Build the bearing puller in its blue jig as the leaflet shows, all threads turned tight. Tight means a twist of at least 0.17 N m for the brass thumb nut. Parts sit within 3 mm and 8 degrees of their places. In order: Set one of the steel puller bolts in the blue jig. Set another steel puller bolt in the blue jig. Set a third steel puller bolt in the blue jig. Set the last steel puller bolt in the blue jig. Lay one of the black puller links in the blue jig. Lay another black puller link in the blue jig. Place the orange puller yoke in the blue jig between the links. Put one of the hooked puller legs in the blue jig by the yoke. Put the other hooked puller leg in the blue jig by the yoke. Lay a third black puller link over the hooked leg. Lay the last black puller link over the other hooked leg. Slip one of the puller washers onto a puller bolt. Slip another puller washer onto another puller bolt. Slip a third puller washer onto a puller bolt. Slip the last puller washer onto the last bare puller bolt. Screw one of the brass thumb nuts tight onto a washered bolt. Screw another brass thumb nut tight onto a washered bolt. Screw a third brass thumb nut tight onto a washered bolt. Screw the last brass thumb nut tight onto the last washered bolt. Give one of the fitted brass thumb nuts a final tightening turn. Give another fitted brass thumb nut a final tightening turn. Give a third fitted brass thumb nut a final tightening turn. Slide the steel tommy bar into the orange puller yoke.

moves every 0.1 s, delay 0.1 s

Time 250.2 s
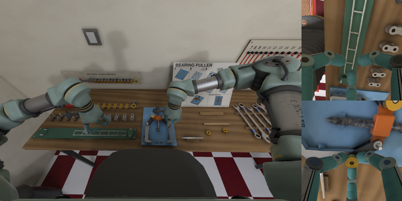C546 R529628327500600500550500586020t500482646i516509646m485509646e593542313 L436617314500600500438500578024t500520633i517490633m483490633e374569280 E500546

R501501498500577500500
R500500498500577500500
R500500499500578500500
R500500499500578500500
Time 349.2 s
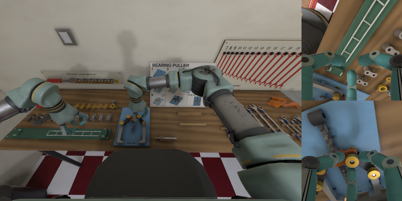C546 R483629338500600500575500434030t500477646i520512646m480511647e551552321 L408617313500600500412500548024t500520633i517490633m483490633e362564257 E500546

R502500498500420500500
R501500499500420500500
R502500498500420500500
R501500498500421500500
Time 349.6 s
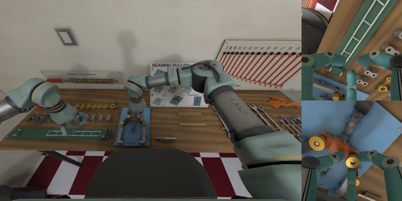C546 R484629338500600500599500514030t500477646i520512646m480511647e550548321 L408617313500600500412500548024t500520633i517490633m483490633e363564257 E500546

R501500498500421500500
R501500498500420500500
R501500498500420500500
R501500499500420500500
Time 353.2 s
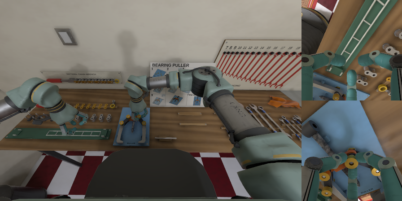C546 R484629338500600500537500407019t500482646i515507646m485511647e551554321 L408617313500600500412500548024t500520633i517490633m483490633e362564257 E500546

R500500497500580500500
R500500498500580500500
R500500498500576500500
R500500498500556500500
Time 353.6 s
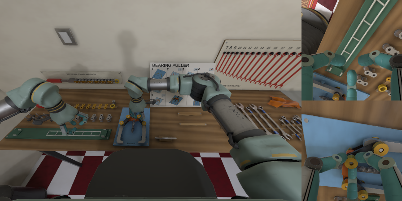C546 R484629338500600500454500411019t500482646i515508646m485510647e552560321 L408617313500600500412500548024t500520633i517490633m483490633e362564257 E500546

hold
R500500498500514500500
hold
hold
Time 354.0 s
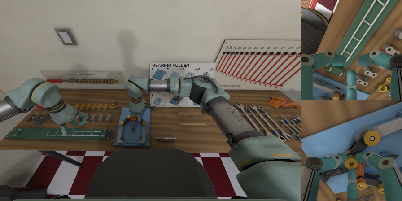C546 R484629338500600500424500435019t500482646i514508646m485510647e553563321 L408617313500600500412500548024t500520633i517490633m483490633e362564257 E500546

hold
R500500498501499500500t500507497i491497496m509494495
R500500498501494500500t500502499i497499499m503498499
R500500498500473500500t500499500i501500500m499500500
R500500499500450500500t500498500i502501500m498501500
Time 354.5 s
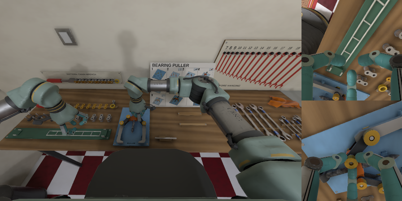C546 R484629338500600500424500435020t500482646i515508646m485510647e552563321 L408617313500600500412500548024t500520633i517490633m483490633e362564257 E500546

R501500499500432500500t500497500i503502500m497502500
R501500499500424500500
R501499498500421500500
R501500498500420500500
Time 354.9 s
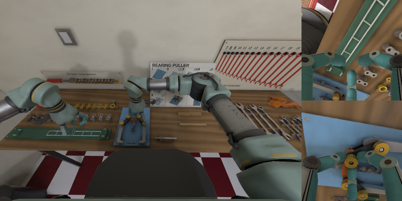C546 R484629338500600500475500403026t500478646i518510646m482512647e552559321 L408617313500600500412500548024t500520633i517490633m483490633e362564257 E500546

R501500498500419500500i501501500m499501500
R502500498500419500500
R502500498500419500500
R502500498500419500500e493496500
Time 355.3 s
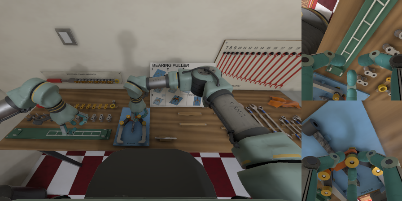C546 R483629338500600500557500418028t500478646i519511646m480512647e551553321 L408617313500600500412500548024t500520633i517490633m483490633e362564257 E500546

R501500498500419500500i501500500
R501500498500419500500t500499500m500499499
R501500499500419500500i501501500
R501500499500419500500
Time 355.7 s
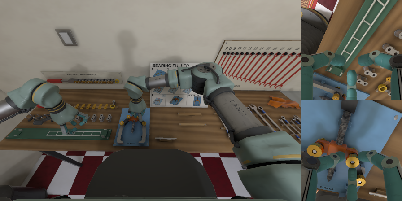C546 R484630338500600500600500491029t500478646i519511646m480513647e550550321 L408617313500600500412500548024t500520633i517490633m483490633e362564257 E500546

R501500498500419500500m499500500
R501500498500420500500
R501500498500420500500
R501500498500419500500
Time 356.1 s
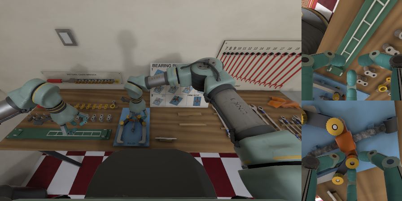C546 R484630338500600500571500570030t500477646i520511646m480512646e549546321 L408618313500600500412500548024t500520633i517490633m483490633e363564257 E500546

R501500498500419500500
R502500498500419500500
R501500498500419500500
R502500498500423500500
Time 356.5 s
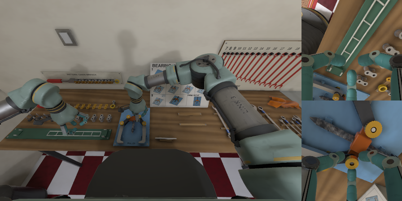C546 R483630338500600500492500600030t500477646i520512646m480512646e548543320 L408618313500600500412500548024t500520633i517490633m483490633e363564257 E500546

R501500498500443500500
hold
R501500498500486500500
hold
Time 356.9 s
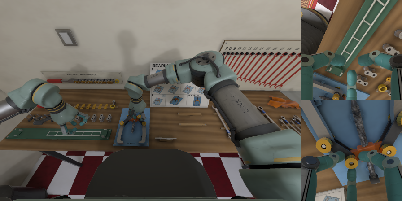C546 R484629338500600500431500573030t500477646i520512646m480512646e547541320 L408618313500600500412500548024t500520633i517490633m483490633e363564257 E500546

hold
hold
R501501498500501500500t500503500i497498500m503498500
R501501498500503500500t500504500
R501501498500505500500i497498500m504498500
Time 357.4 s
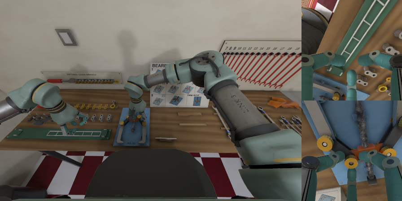C546 R484629338500600500428500570030t500477646i520511646m480512646e547541320 L408618313500600500412500548024t500520633i517490633m483490633e363564257 E500546

R501500498500509500500t500504500i496498500m504498500
R501500498500528500500t500504500m504498500
R501500498500549500500t500499500i496498500m499500500e500514501
R501500498500566500500t500501500i499500500m501499500
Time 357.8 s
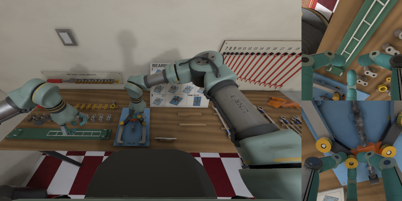C546 R483630338500600500436500577022t500481647i516509646m483511647e547541320 L408617313500600500412500548024t500520633i517490633m483490633e363564257 E500546

R501501498500574500500t500504498i495497498m505495497
R502500498500577500500t500508497i491495495m510493495
R502500497500578500500t500510496i489494494m513490493
R502500497500579500500t500510496i489494494
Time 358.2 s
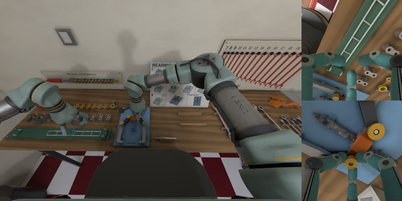C546 R484629338500600500504500600020t500482646i515508646m484512647e548543320 L408617313500600500412500548024t500520633i517490633m483490633e363564257 E500546

R501500497500579500500
R501500497500579500500m511489494
R501500497500579500500i488495494e501518501
R501500497500579500500
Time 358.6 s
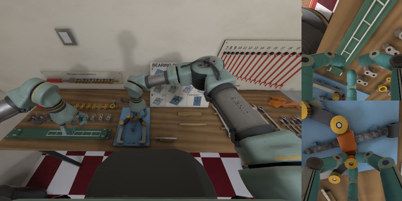C546 R484629338500600500577500563019t500483646i515507646m485512646e549545320 L408617313500600500412500548024t500520633i517490633m483490633e362564257 E500546

R500500497500578500500
R500500497500578500500
R500500497500578500500
R500500497500579500500m510488494
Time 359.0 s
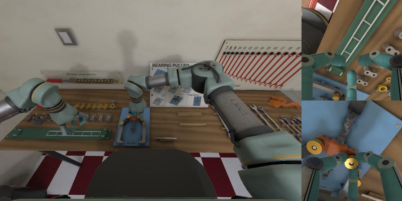C546 R484629338500600500599500484019t500482646i515508646m486512647e550549321 L408617313500600500412500548024t500520633i517490633m483490633e362564257 E500546

R500500497500579500500
R500500497500579500500e498523500
R500500497500578500500
R500500497500578500500
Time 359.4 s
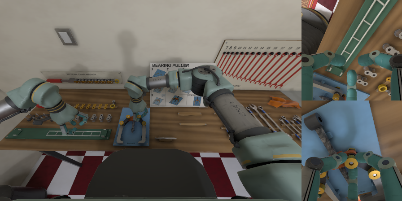C546 R484629338500600500553500415019t500482646i515508646m485511647e551553321 L408617313500600500412500548024t500520633i517490633m483490633e362564257 E500546

R500500498501578500500
R500500498501579500500
R500500498501575500500
R500500498500555501500
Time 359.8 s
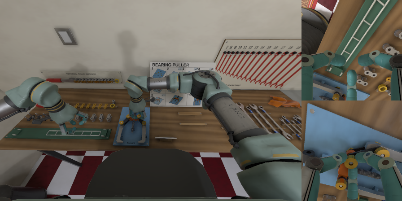C546 R484628338500600500473500404019t500482647i515507646m485511647e552558321 L408616313500600500412500548024t500520633i517490633m483490633e362564257 E500546

R500500498500532501500
hold
R500500499500505500500
Ri488497494m509488493
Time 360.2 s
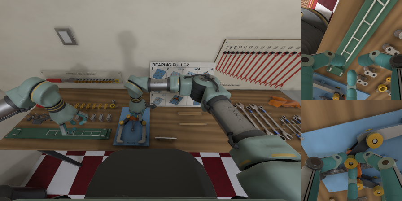C546 R484628338500600500432500427019t500482647i514507646m485511647e553561321 L408616313500600500412500548024t500520633i517490633m483490633e362564257 E500546

hold
Rt500508496i491497496m508492495
R500500499500498500500t500503499i497499499m503498499
R500500499500493500500t500499500i501500500m500501500
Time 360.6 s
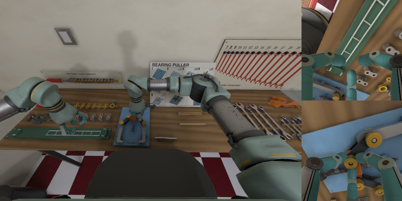C546 R484629338500600500430500428019t500482647i514508646m484510647e552561321 L408616313500600500412500548024t500520633i517490633m483490633e362564257 E500546

R500500499500474500500t500498500i502501500m498501500
R500500498500452500500t500497500i503501500m497502500
R501500498500434500500t500497500i503501500m497502500
R501500498500425501500t500497500i503501500
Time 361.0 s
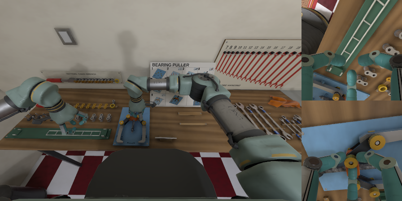C546 R483628338500600500447500415024t500479647i517509646m483512647e552560321 L408616313500600500412500548024t500520633i517490633m483490633e362564257 E500546

R501500498500422501500t500499500m498501500
R501500498500421501500i502502500m499500500
R501500498501421500500m499499500
R502500498501420500500
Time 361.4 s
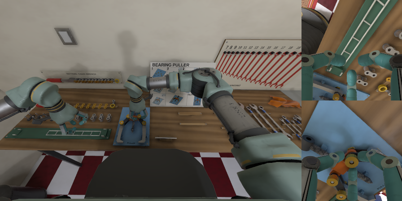C546 R483628338500600500525500403030t500477647i519510646m481513647e551554321 L408616313500600500412500548024t500520633i517490633m483490633e362564257 E500546

R501500498500420500500m499499500
R502500498500421500500
R501500499500421500500
R501500499500421500500
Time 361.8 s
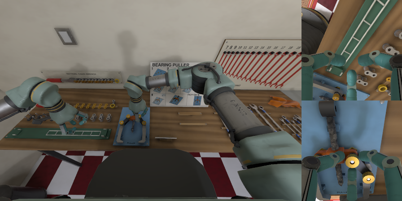C546 R484629338500600500590500456030t500477647i520511646m480512647e550549321 L408616313500600500412500548024t500520633i517490633m483490633e363564257 E500546

R501500498500420500500
R501500498500421500500
R501500498500421500500
R501500498500421500500e493502500
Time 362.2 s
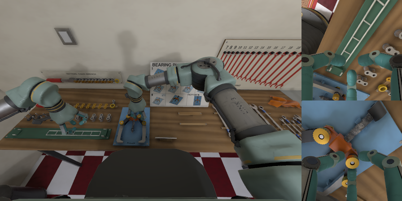C546 R484628338500600500592500538031t500477647i520511646m480512647e549546321 L408616313500600500412500548024t500520633i517490633m483490633e363564257 E500546

R502500498500420500500
R502500498500420500500
R502501498500420500500
R501500498500421500500
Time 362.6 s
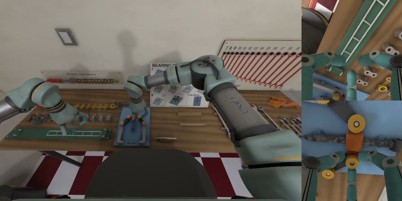C546 R484629338500600500532500595031t500477647i520511646m480512647e548544320 L408617313500600500412500548024t500520633i517490633m483490633e363564257 E500546

R501500498500421500500
R501500498500425500500
R501500498500444500500
R501500498
